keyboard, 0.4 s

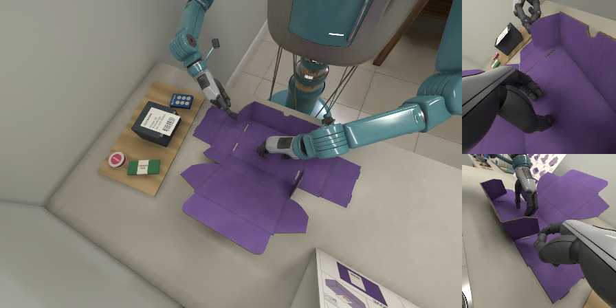R -79 614 436, 43 90 -1, 15 -8 -99, 0, tips 33 78 95, 29 109 122, 5 41 64. L 81 640 245, -1 100 0, 95 1 -31, 41, tips 15 -22 123, 21 -78 125, 4 -78 125. Base. Camera 657, -10 93 37, 99 10 0

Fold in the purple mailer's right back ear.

R> a45 s24 i4 e14 l6 L> z9
